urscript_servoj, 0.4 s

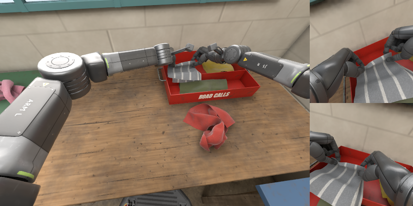R joints 95 35 -103 65 -70 21 -164, 717 -149 881, 14 50 -86, 96 14 24, 0, tips 17 40 123, 16 55 124, 7 45 63, -10 43 56, -22 42 51. L joints 94 9 -97 66 41 -49 93, 705 -52 882, 27 -33 -91, -96 -15 -23, 0, tips 12 -41 124, 16 -55 126, 7 -45 62, -10 -43 56, -22 -42 51. Torso joints 218. Base. Head 4 46. Camera 132 4 1296, 60 5 -80, 7 -100 -1
servoj([1.6635, 0.6189, -1.7906, 1.1266, -1.2297, 0.3637, -2.8659]) # right
rq_move(255) # right
set_thumb([0.017, 0.040, 0.123]) # right
set_index([0.016, 0.055, 0.124]) # right
set_middle([0.007, 0.045, 0.063]) # right
set_ring([-0.010, 0.043, 0.056]) # right
set_little([-0.022, 0.042, 0.051]) # right
servoj([1.6368, 0.1502, -1.6996, 1.1447, 0.7232, -0.8558, 1.6254]) # left
rq_move(255) # left
set_thumb([0.012, -0.041, 0.124]) # left
set_index([0.016, -0.055, 0.126]) # left
set_middle([0.007, -0.045, 0.062]) # left
set_ring([-0.010, -0.043, 0.056]) # left
set_little([-0.022, -0.042, 0.051]) # left
set_torso([0.218])
set_base([0.000, 0.000, 0.0000])
set_head([0.0702, 0.8037])

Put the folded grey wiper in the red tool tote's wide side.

servoj([1.6606, 0.6015, -1.7923, 1.0997, -1.2287, 0.3740, -2.8637]) # right
set_thumb([0.017, 0.058, 0.116]) # right
set_index([0.019, 0.038, 0.117]) # right
set_middle([0.006, 0.045, 0.063]) # right
set_ring([-0.010, 0.043, 0.055]) # right
set_little([-0.021, 0.041, 0.052]) # right
servoj([1.6320, 0.1389, -1.7004, 1.1150, 0.7394, -0.8452, 1.6015]) # left
set_thumb([0.018, -0.061, 0.116]) # left
set_index([0.020, -0.035, 0.117]) # left
set_little([-0.021, -0.042, 0.051]) # left
set_base([0.000, 0.000, 0.0002])
set_head([0.0716, 0.8038])
